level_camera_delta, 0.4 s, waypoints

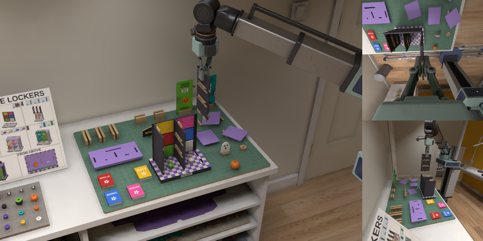R 86 728 1325, 0 100 1, 92 -1 39, 4. Base. Camera 1095, 1 57 82, 100 -1 0

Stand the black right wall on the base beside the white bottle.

R498510489500500500496 B500500500
